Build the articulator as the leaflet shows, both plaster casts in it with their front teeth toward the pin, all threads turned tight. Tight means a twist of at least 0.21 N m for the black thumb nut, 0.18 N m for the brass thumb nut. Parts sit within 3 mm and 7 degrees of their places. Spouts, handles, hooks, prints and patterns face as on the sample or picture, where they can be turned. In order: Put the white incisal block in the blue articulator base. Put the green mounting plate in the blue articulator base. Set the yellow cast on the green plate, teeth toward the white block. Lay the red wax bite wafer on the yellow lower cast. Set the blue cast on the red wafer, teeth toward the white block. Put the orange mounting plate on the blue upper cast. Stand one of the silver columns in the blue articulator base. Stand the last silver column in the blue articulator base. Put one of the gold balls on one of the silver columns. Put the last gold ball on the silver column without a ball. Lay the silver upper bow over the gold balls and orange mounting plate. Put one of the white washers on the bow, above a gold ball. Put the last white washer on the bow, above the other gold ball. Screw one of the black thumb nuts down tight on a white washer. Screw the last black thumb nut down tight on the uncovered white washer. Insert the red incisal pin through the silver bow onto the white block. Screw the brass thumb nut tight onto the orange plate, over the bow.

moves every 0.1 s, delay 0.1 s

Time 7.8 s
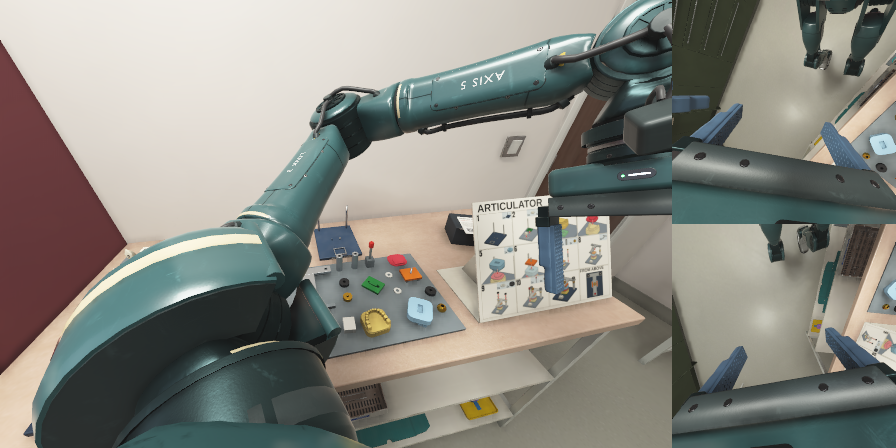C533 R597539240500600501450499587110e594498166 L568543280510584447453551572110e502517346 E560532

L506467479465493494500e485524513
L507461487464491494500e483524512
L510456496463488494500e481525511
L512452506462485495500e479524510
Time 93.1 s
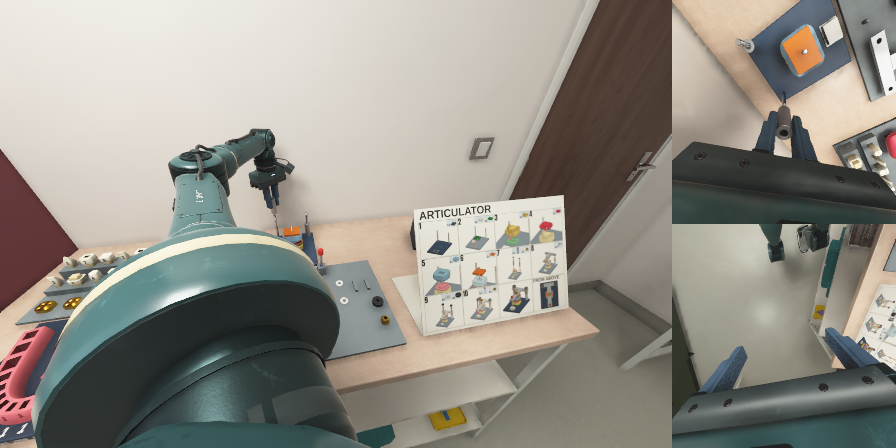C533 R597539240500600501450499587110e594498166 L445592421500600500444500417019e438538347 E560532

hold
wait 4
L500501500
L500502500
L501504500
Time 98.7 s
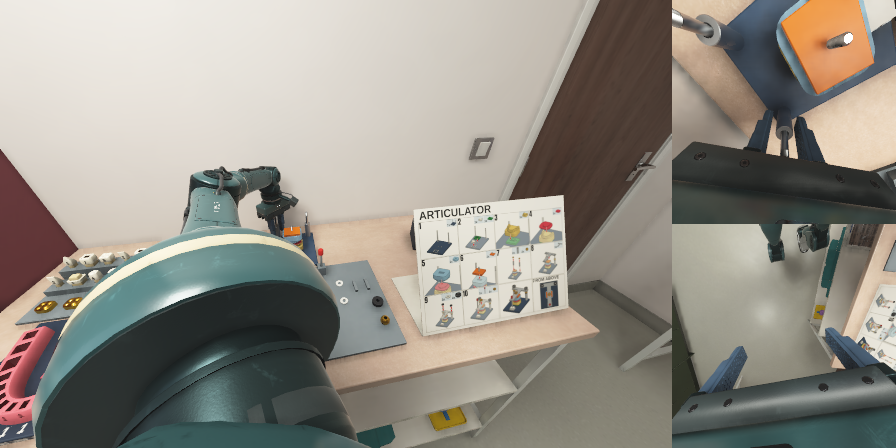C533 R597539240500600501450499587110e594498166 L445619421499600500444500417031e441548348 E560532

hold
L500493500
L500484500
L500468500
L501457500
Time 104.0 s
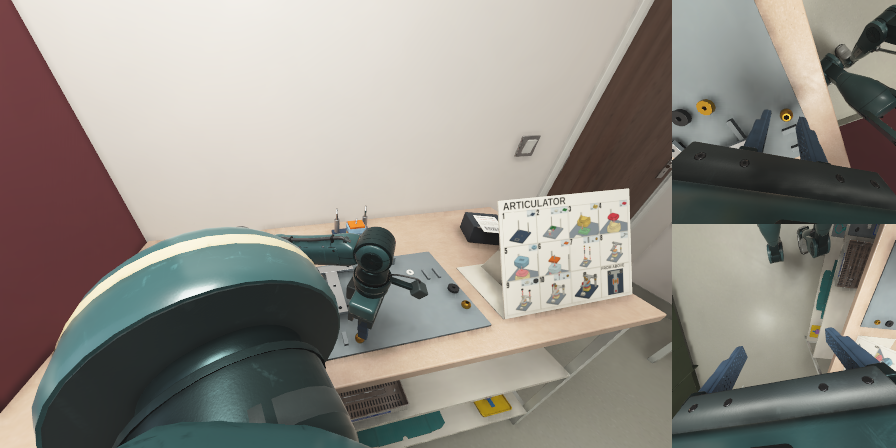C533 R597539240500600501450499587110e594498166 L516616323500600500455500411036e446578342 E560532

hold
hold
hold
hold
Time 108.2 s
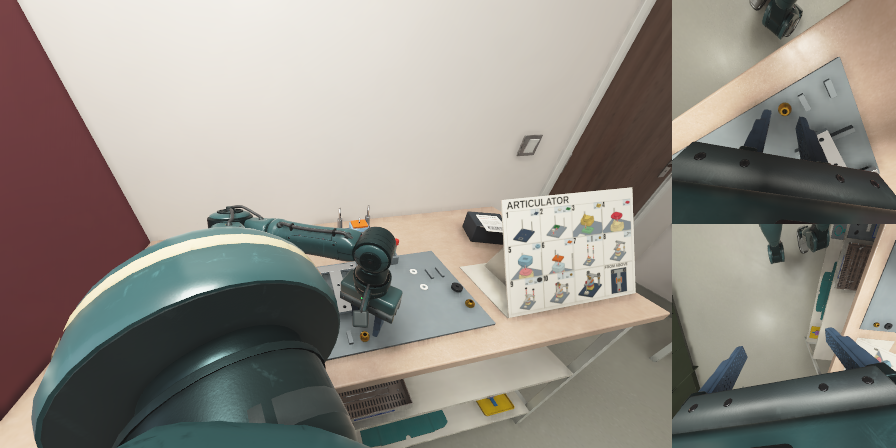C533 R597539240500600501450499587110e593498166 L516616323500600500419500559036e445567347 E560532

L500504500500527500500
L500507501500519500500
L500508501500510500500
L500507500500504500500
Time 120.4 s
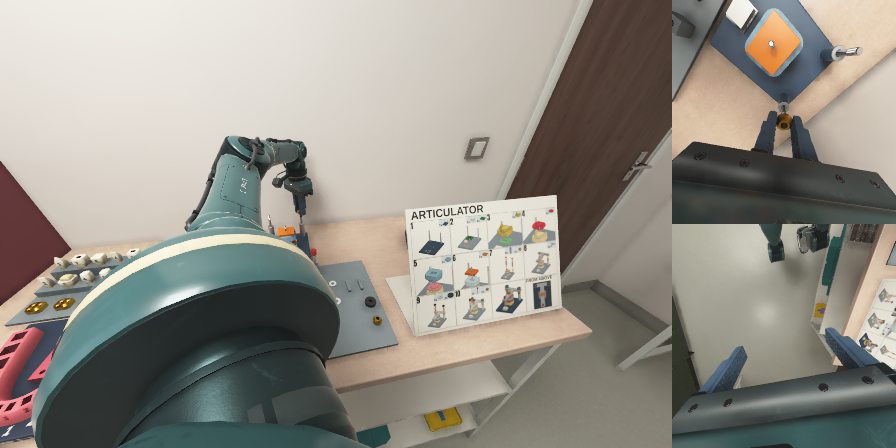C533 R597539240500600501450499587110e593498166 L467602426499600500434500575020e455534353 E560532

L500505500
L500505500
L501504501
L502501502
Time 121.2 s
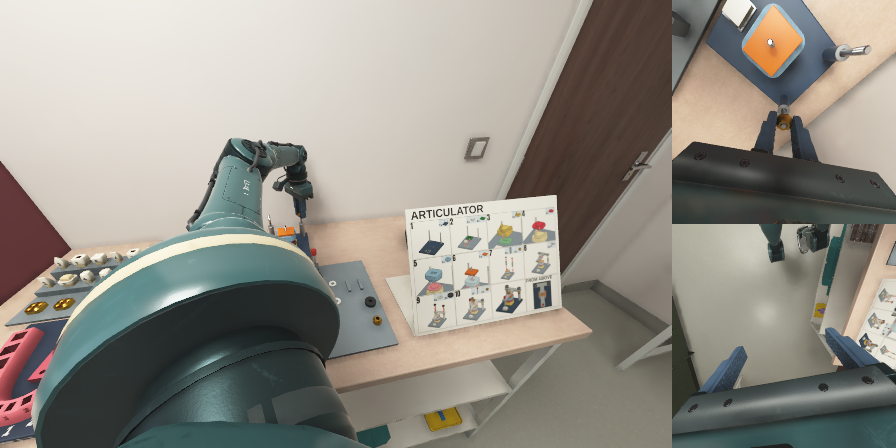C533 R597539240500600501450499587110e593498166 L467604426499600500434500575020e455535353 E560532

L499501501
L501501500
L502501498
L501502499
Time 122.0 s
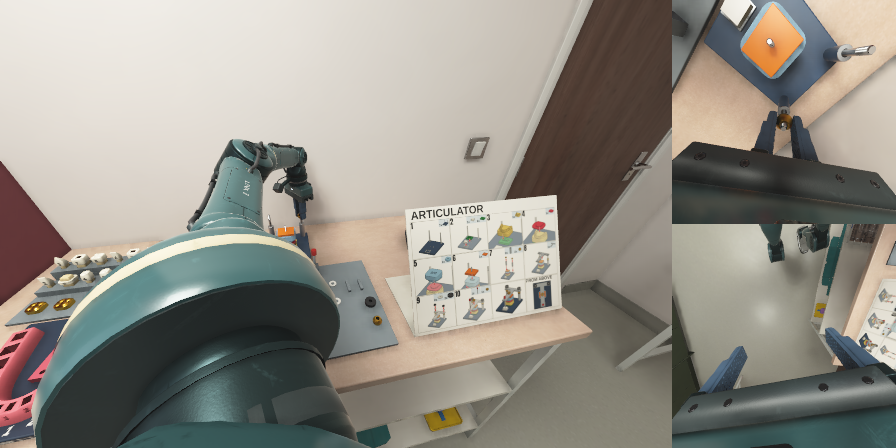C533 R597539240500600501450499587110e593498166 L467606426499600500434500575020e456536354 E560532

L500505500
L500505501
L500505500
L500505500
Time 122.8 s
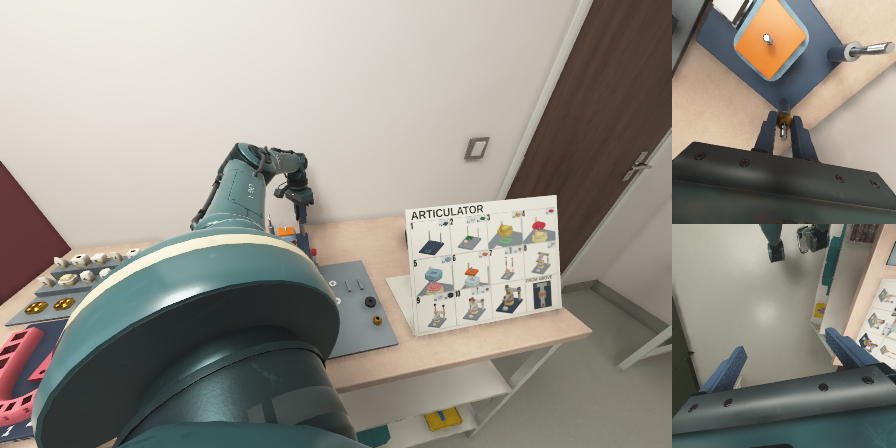C533 R597539240500600501450499587110e593498166 L467611426499600500434500575020e457537354 E560532

hold
L500500500500500500513
hold
hold
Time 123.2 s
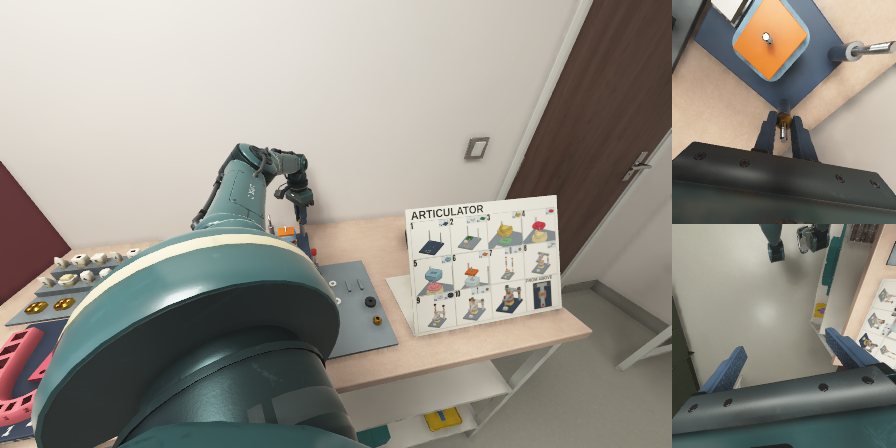C533 R597539240500600501450499587110e593498166 L467611426499600500434500575023e457538354 E560532

hold
hold
hold
L500494500
L500485500
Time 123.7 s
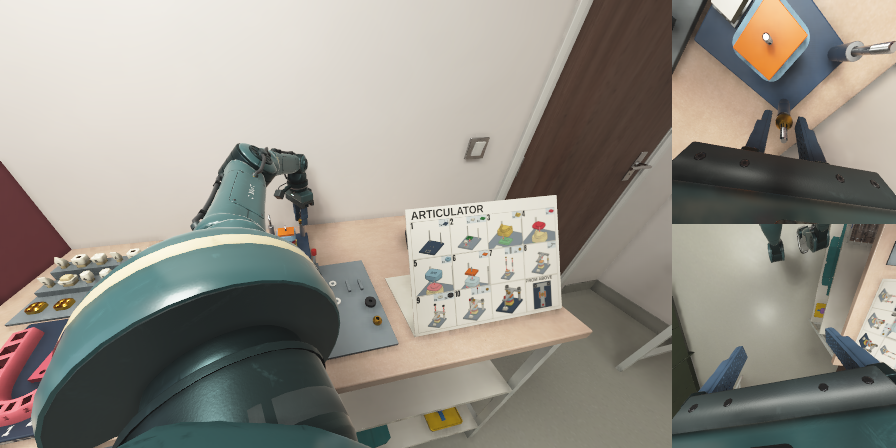C533 R597539240500600501450499587110e593498166 L467611426499600500434500575033e457538354 E560532

L500472500
L501463498
L505467491
L510477483e471499490
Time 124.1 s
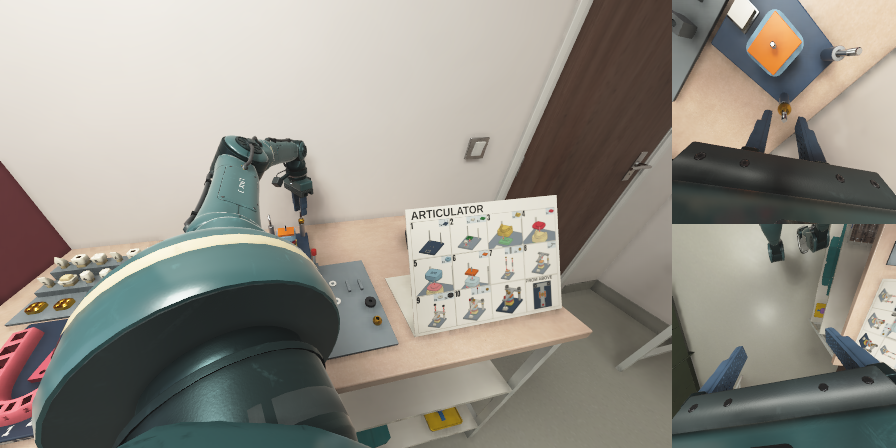C533 R597539240500600501450499587110e593498166 L467599426499600500434500575033e455534353 E560532

L513484478499500500503e469516491
L517488473e470537491
L520492468e477552492
L524495464
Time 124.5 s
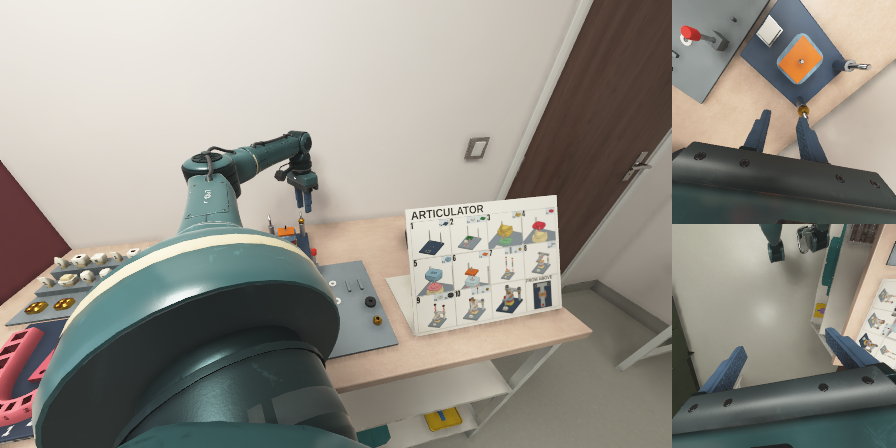C533 R597539240500600501450499587110e593498166 L472593417499600499434500575036e442540349 E560532

L525498459500500501500
L527500455e492531490
L527503453500500500500e490516491
L528505452e489506492
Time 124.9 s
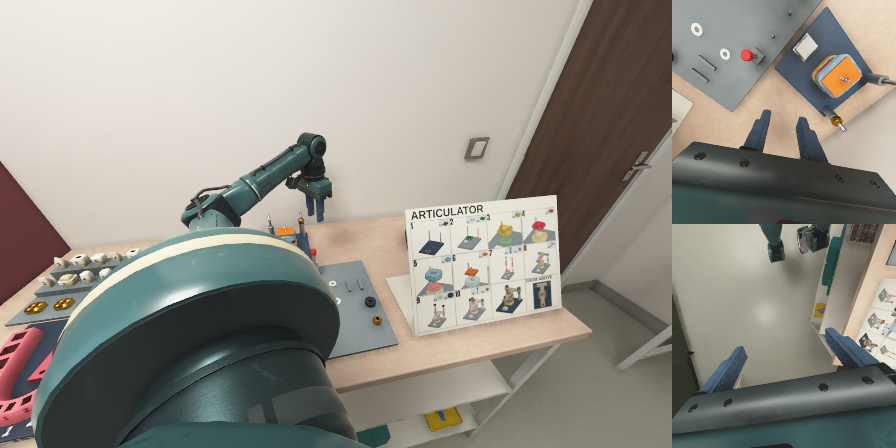C533 R597539240500600501450499587110e593498166 L485592398499600501434499575036e438559345 E560532

L529507451e492501495
L529509452e495499497
L529511452
L529512453
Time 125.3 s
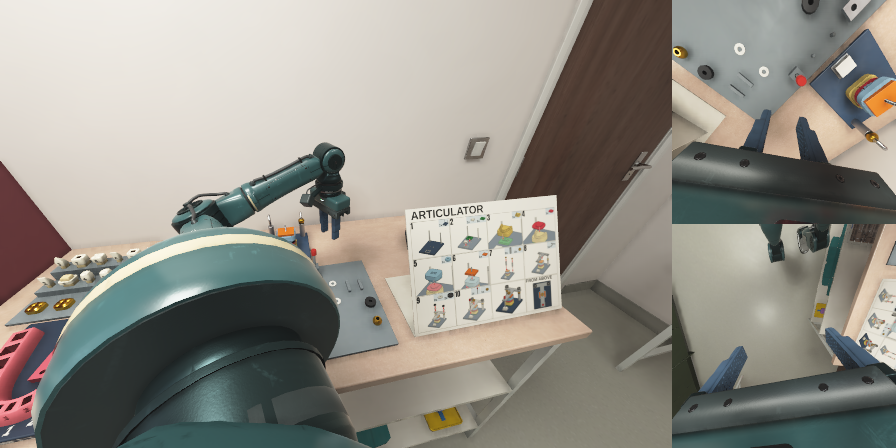C533 R597539240500600501450499587110e593498166 L496594379499600502434498575036e434561343 E560532

L530513453
L530515453
L529517453
L529518454
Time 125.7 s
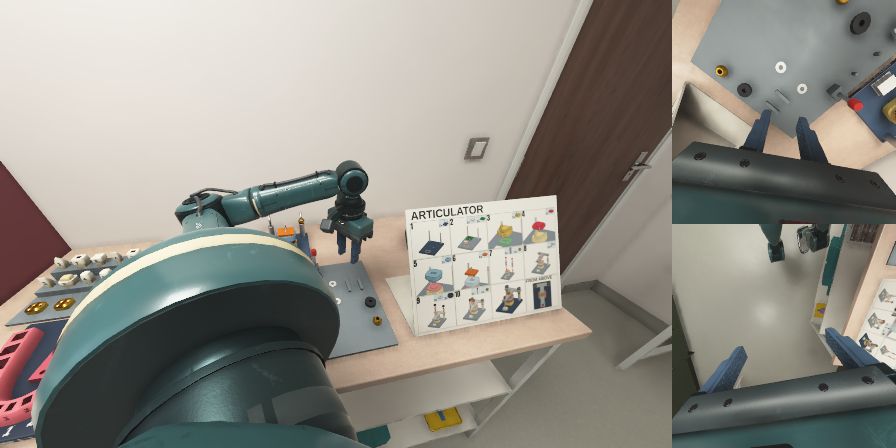C533 R597539240500600501450499587110e593498166 L509600360499600501434498575036e436558344 E560532

L528520455
L526523456e538432514
L524528459e550442511
L520531466e550464509
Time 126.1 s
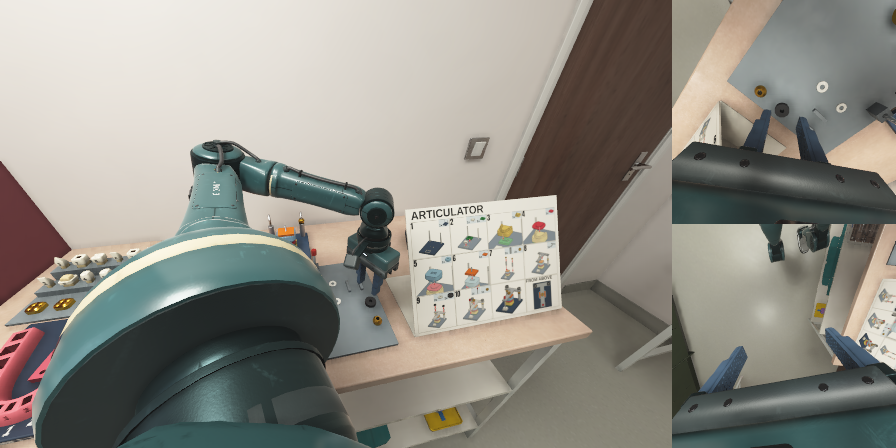C533 R597539240500600501450499587110e593498166 L520608342499600502434498575036e446535350 E560532

L512530478e539484506
L506524489e524496504
L502516496
L501507499
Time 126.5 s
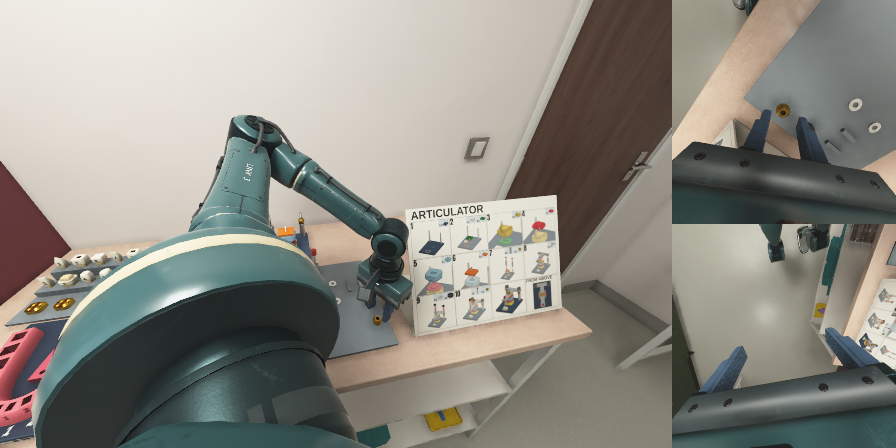C533 R597539240500600501450499587110e593498166 L525618334499600501434499575036e462525353 E560532

hold
L499501500
hold
hold
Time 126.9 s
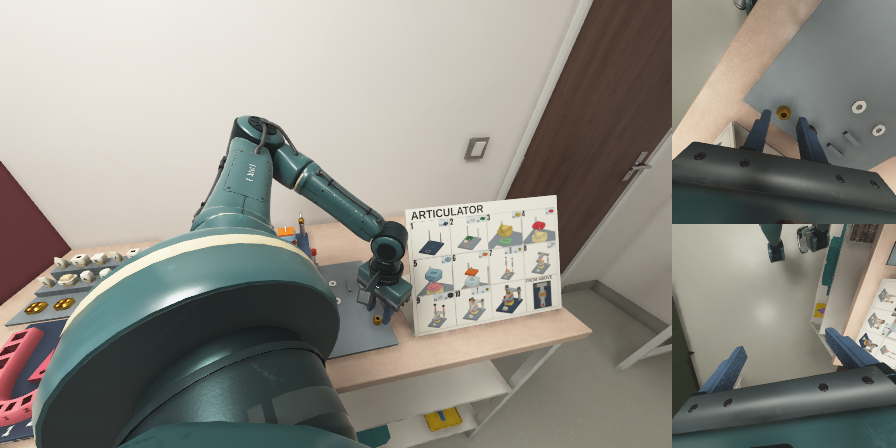C533 R597539240500600501450499587110e593498166 L524620334500600500434500575036e463526353 E560532

hold
L500506499
L500511499
L500515500
L500516501
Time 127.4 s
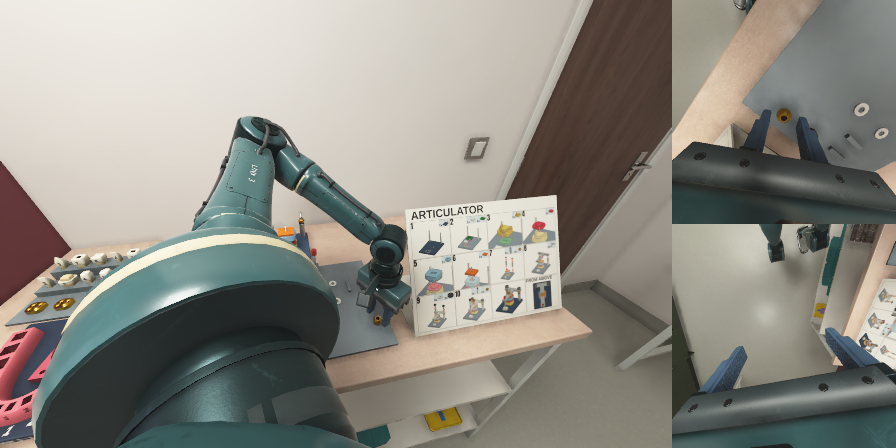C533 R597539240500600501450499587110e593498166 L524621334500600500434500575036e465526354 E560532

L500512500
L500506500
L501502500500500500500
hold
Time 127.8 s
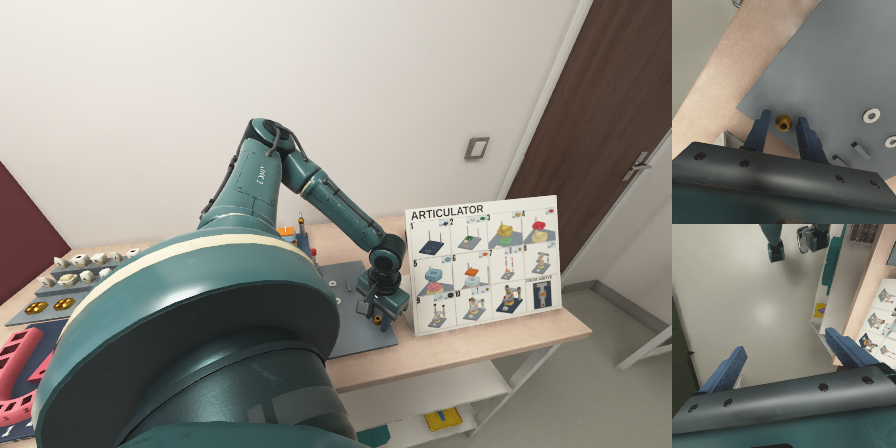C533 R597539240500600501450499587110e593498166 L524627334500600500434500575036e468527354 E560532

L500500500
L499500500500500500478
hold
L500500500
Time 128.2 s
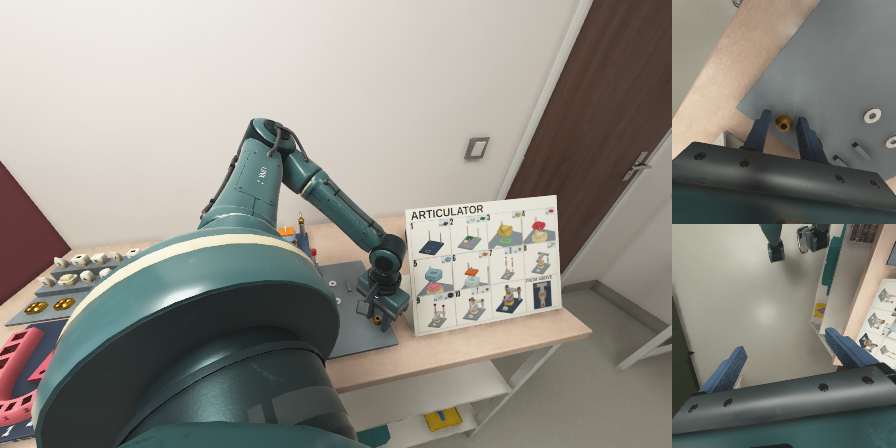C533 R597539240500600501450499587110e593498166 L524627334499600500434500575036e468527354 E560532

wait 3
L500500500500500500492
hold
hold
L499493500
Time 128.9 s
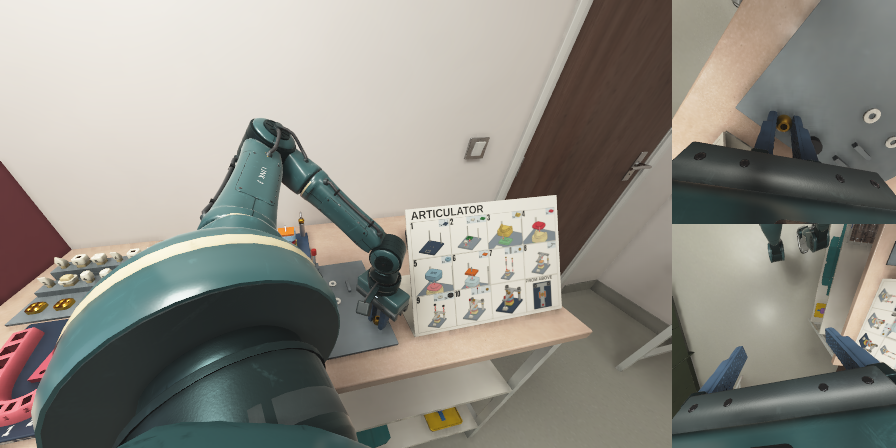C533 R597539240500600501450499587110e593498166 L524627334499600500434500575020e468527354 E560532

L497485503
L490476512
L481471520
L477473523
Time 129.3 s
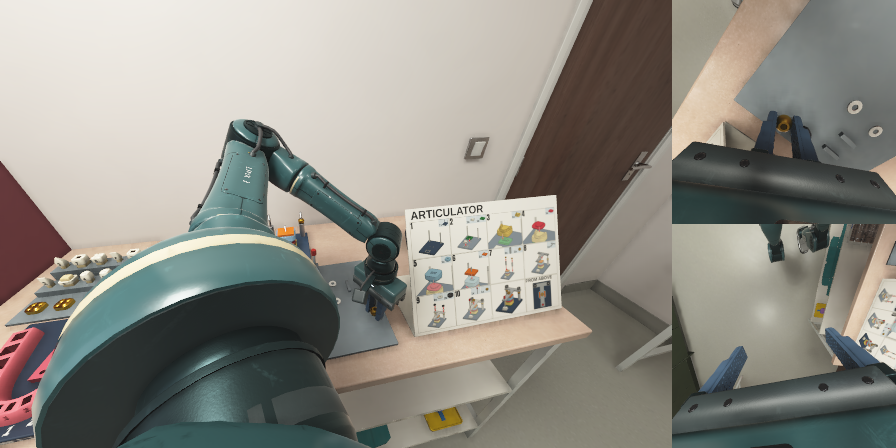C533 R597539240500600501450499587110e593498166 L522621336500600500434500575020e461527353 E560532

L477479522
L478483523e459573483
L474483528e468576477
L464482535e476559474
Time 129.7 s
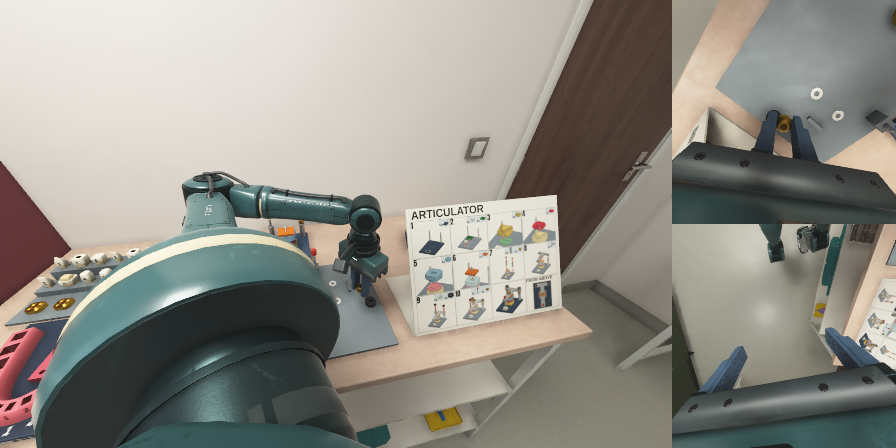C533 R597539240500600501450499587110e593498166 L513610346500600500434500575020e439549347 E560532

L461481538e481536477
L460482538e483512483
L461483538e484499488
L462484539e486493491
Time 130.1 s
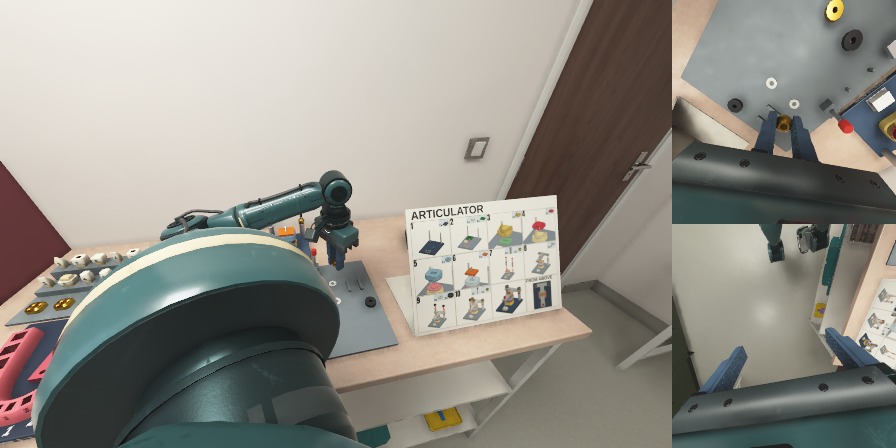C533 R597539240500600501450499587110e593498166 L499604360500600499434501575020e430567338 E560532

L461484540e491494494
L461485540e495498496
L461487540e497499498
L462488541
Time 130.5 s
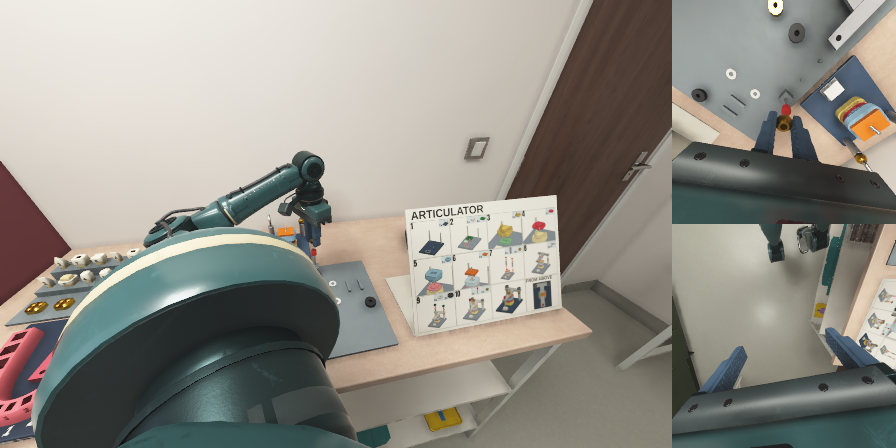C533 R597539240500600501450499587110e593498166 L484597376500600499434501575020e425565335 E560532

L461489541
L461489540
L461490541
L461492541
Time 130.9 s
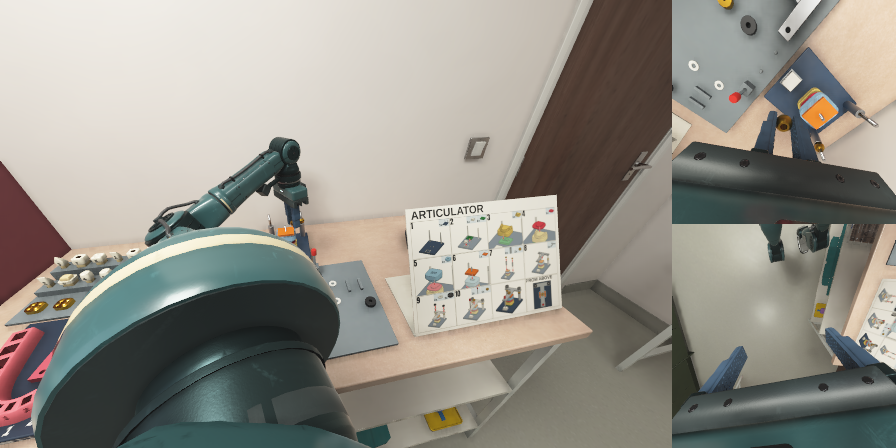C533 R597539240500600501450499587110e593498166 L466592394500600499434501575020e426564336 E560532

L461495542
L461497542
L462502541
L464508538501500501500
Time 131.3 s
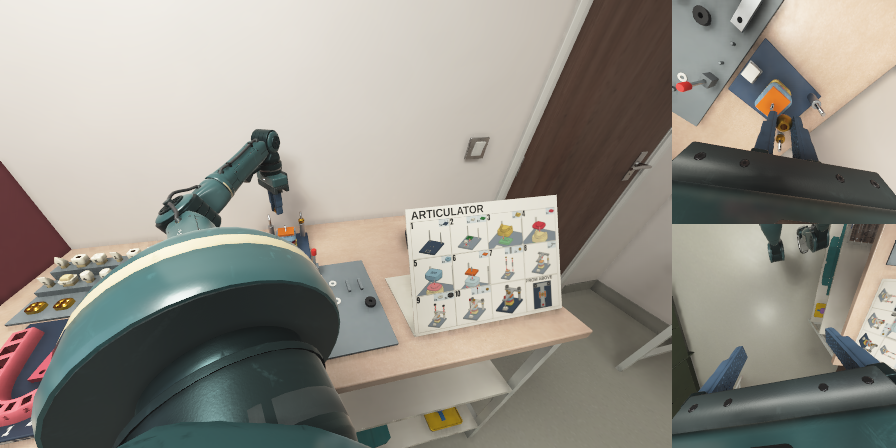C533 R597539240500600501450499587110e593498166 L452590409500600499434501575020e430557341 E560532

L473514528
L484516517
L493513508
L497507503
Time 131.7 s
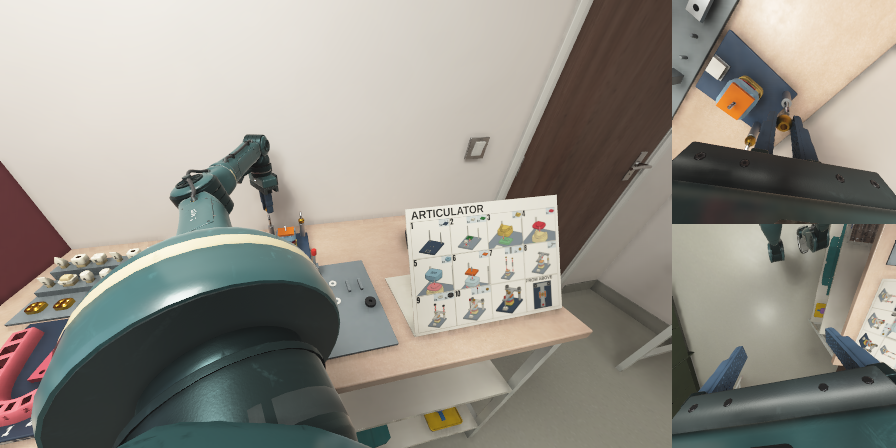C533 R597539240500600501450499587110e593498166 L440596420500600499434500575020e436549346 E560532

L499503501
hold
hold
hold
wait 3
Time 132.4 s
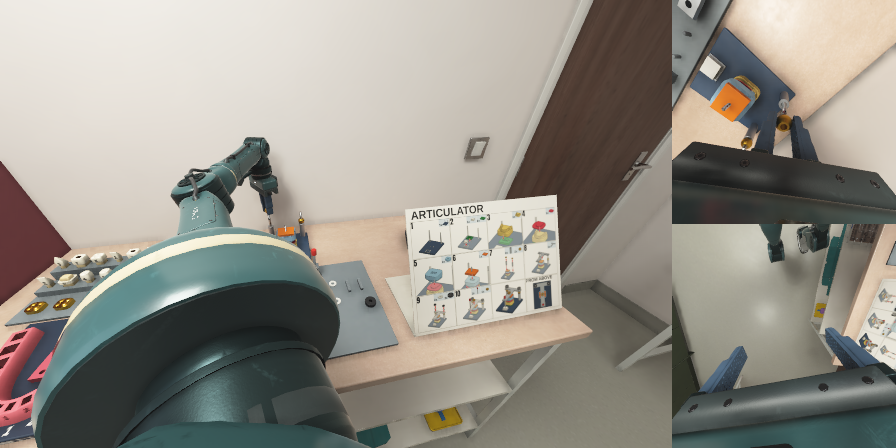C533 R597539240500600501450499587110e593498166 L440598421499600500434500575020e437549346 E560532

L500501500
L500502499
L499504499
L499505499
L500506500
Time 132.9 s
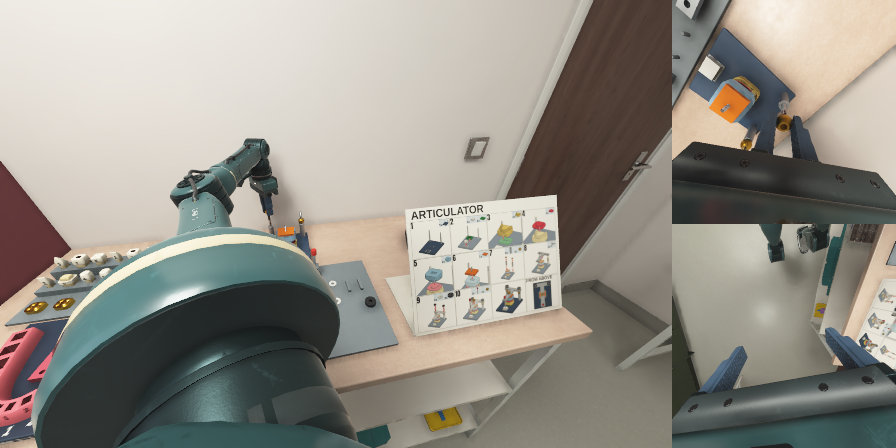C533 R597539240500600501450499587110e593498166 L440599421499600500434500575020e436549346 E560532

L500506500
L500505500
L500505500
L500505500
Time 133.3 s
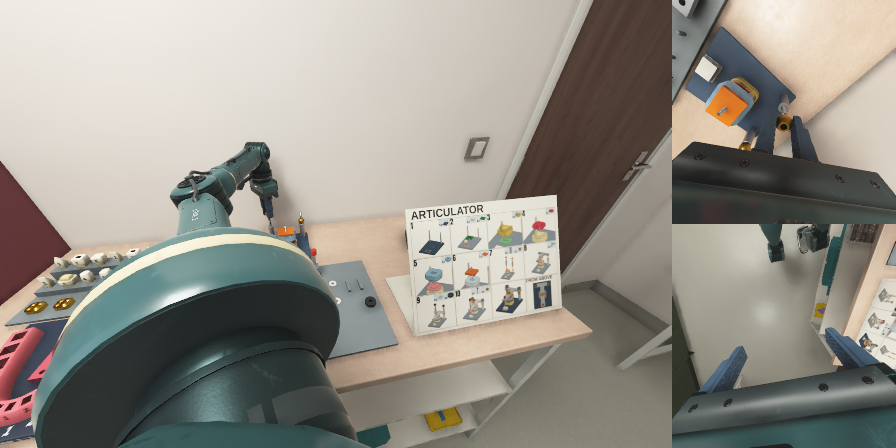C533 R597539240500600501450499587110e593498166 L440601420499600500434500575020e436549346 E560532

L500505500
L500505500
L500506500
L501505500
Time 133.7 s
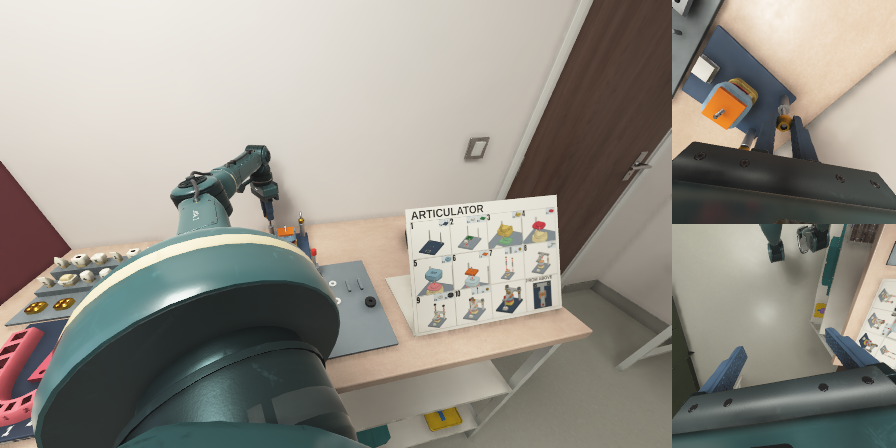C533 R597539240500600501450499587110e593498166 L440603420499600499434500575020e436550346 E560532

L502502501
L501500501
L499500500
L498500499
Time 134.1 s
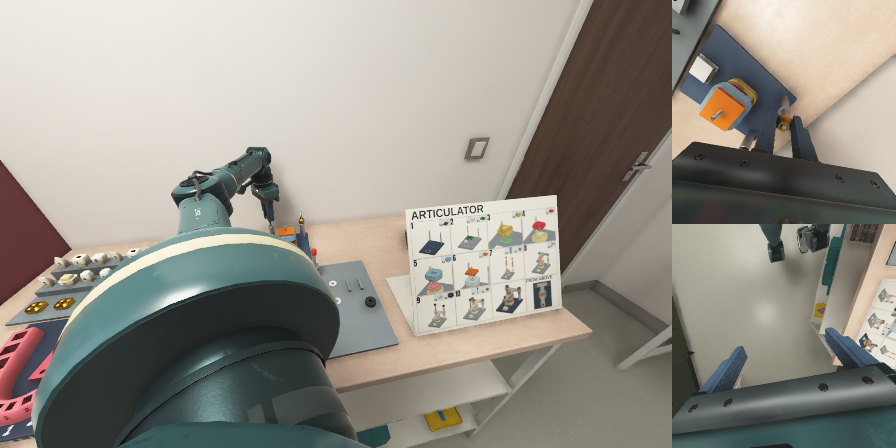C533 R597539240500600501450499587110e593498166 L440604421499600499434500575020e436550346 E560532

L498501500
L499500502
L501500501
L503500498
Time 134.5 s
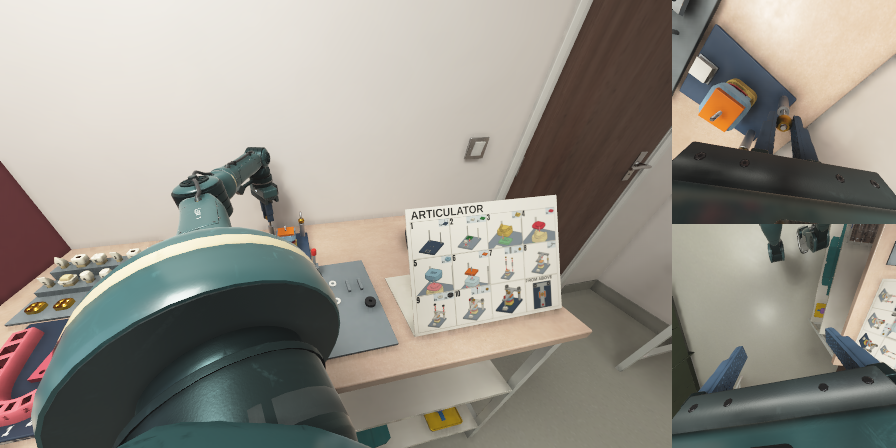C533 R597539240500600501450499587110e593498166 L439605421500600499434500575020e436550346 E560532

L502501498
L501502500
L500503500
L500504500
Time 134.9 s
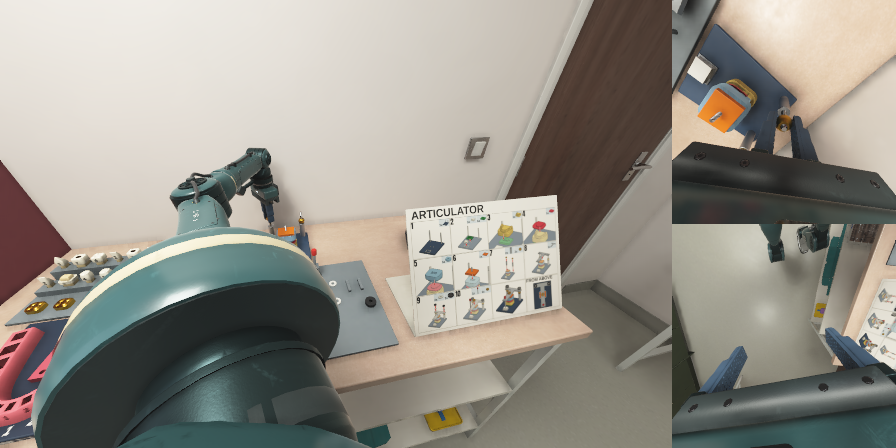C533 R597539240500600501450499587110e593498166 L440605420499600500434500575020e436550345 E560532

L500506500
L500506500
L500505500
L500505500
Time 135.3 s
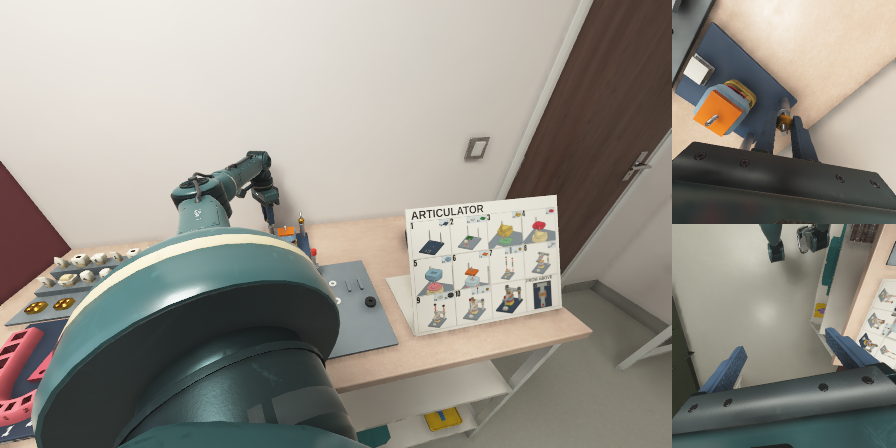C533 R597539240500600501450499587110e593498166 L440608420499600500434500575020e436550345 E560532

L500505500
L500505500
L500505500
L500505500
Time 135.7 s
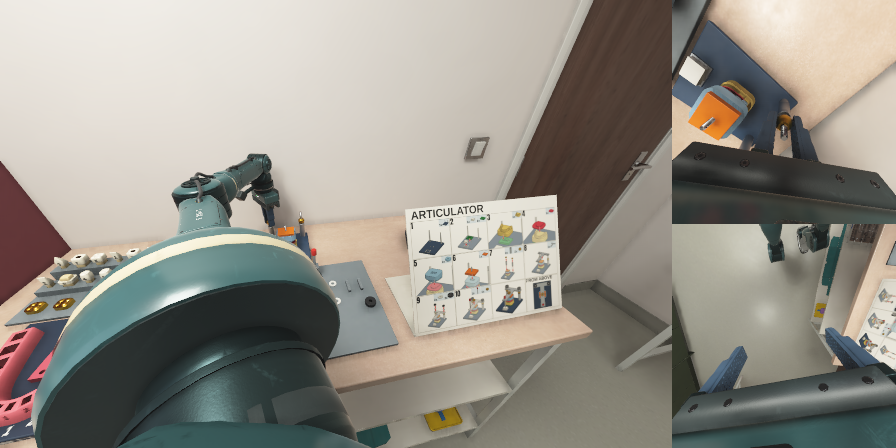C533 R597539240500600501450499587110e593498166 L440610420499600500434500575020e436551346 E560532

L500504501
hold
L501500500
hold
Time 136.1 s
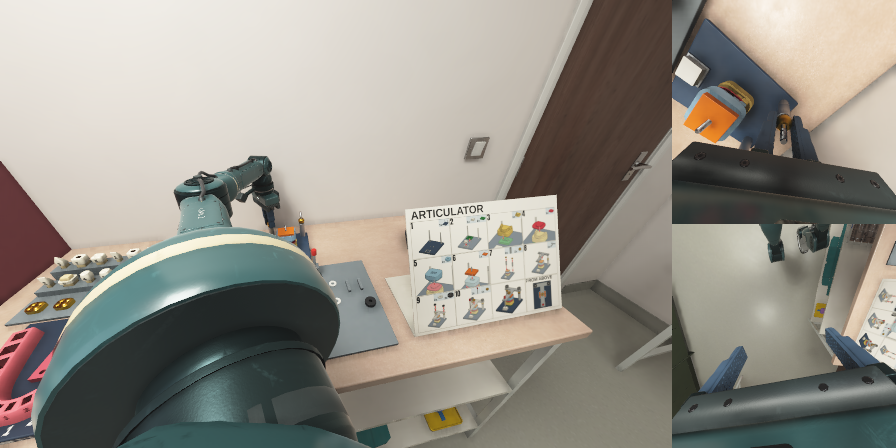C533 R597539240500600501450499587110e593498166 L439611421499600500434500575020e436550346 E560532

L500500500500500500513
hold
hold
hold
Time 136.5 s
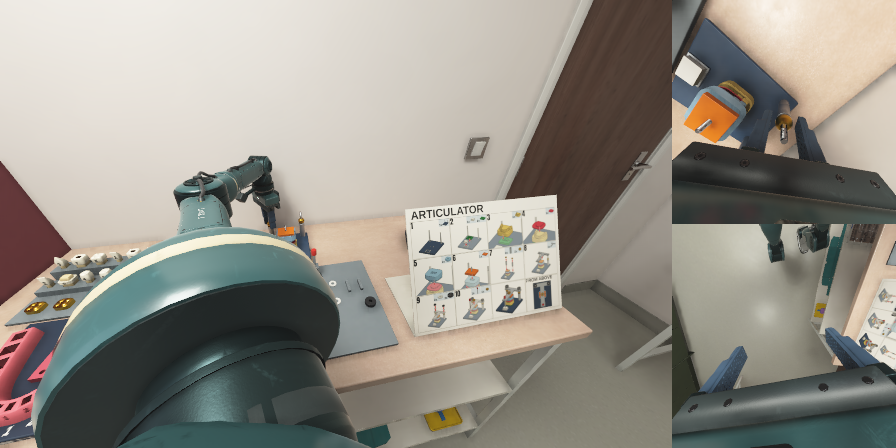C533 R597539240500600501450499587110e593498166 L440611421499600500434500575033e436550346 E560532

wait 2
L500493500
L500485500
L501472500
L500465497500499500515
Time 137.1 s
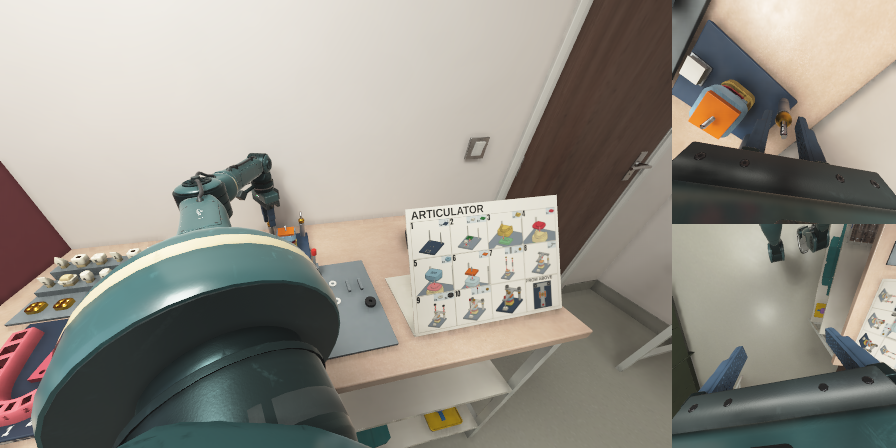C533 R597539240500600501450499587110e593498166 L440608421499600500434500575033e436550346 E560532

L500469484500493500500e485513490
L498478470500486500500
L495490456500479501500
L496499448500475500500
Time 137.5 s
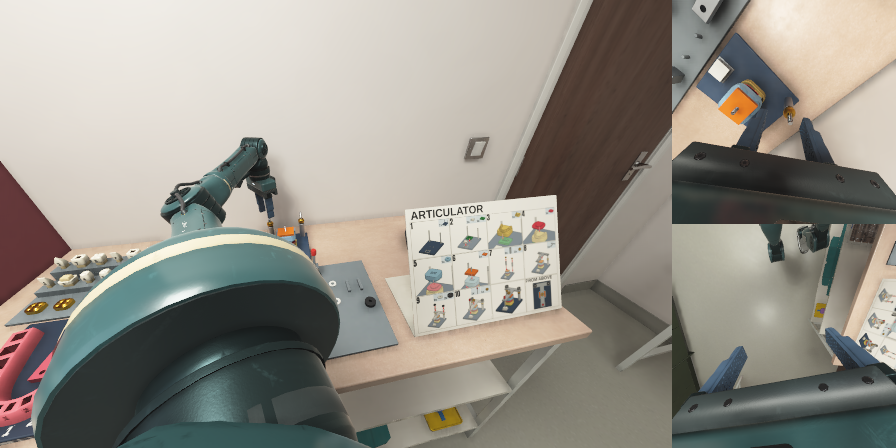C533 R597539240500600501450499587110e593498166 L440596415500600500427500569048e430556341 E560532

L497507444499473500500e471533461
L497511444499473500500e473527458
L496514444499474500500e476524457
L497517445499474499500e480522456
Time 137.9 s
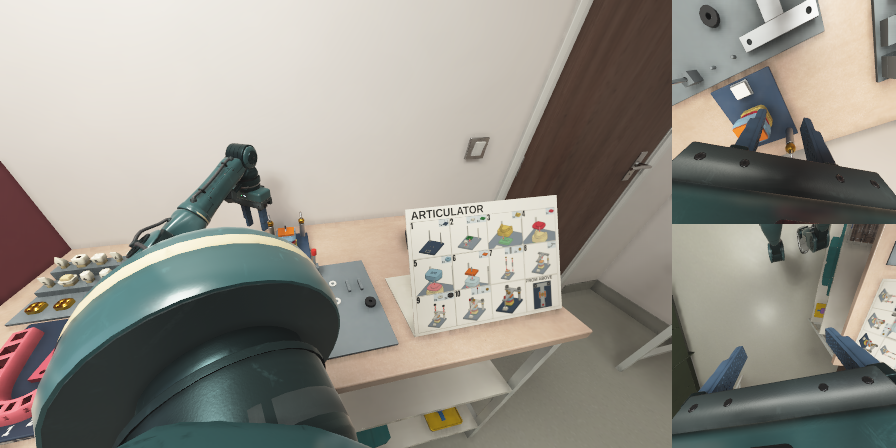C533 R597539240500600501450499587110e593498166 L438597393499600501407499538048e419571325 E560532

L497520445498474500500e483520454
L498522447499475500500e486518452
L499526450499477499500e486511451
L499529455499479499500e489510452
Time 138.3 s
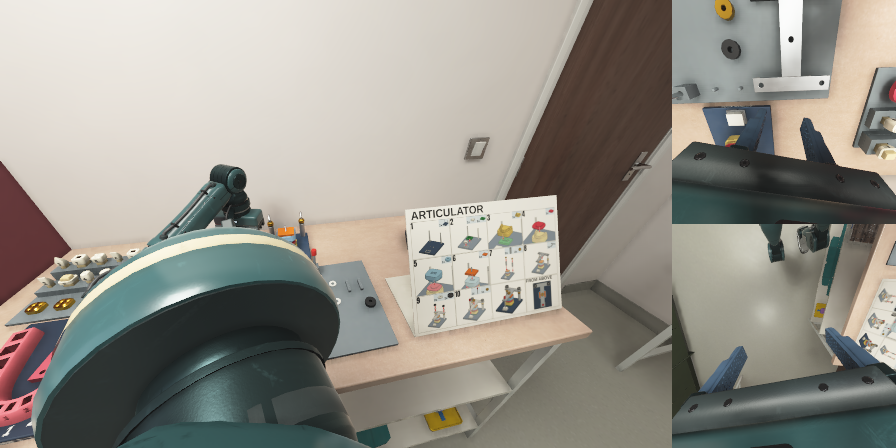C533 R597539240500600501450499587110e593498166 L437605371499600501400499502048e412580306 E560532

L499529469499486499500
L500525484499493500500
L500517494499497500500
L500508498
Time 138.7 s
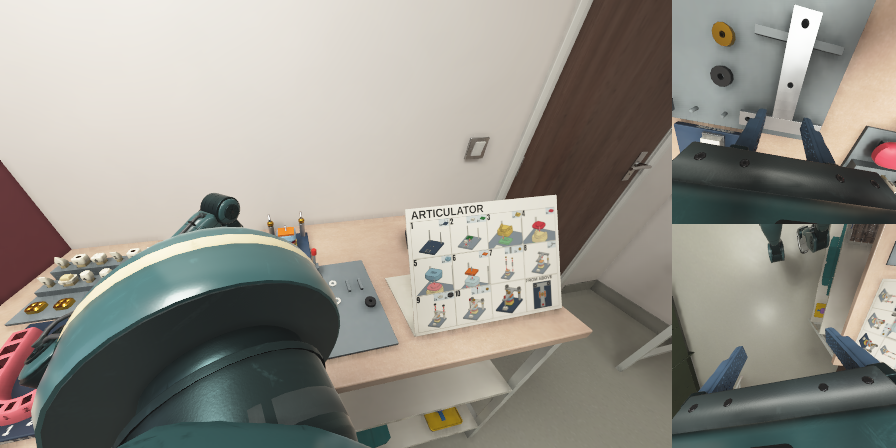C533 R597539240500600501450499587110e593498166 L436616357499600500402499481048e409584291 E560532

L500503499
hold
L500500500
hold
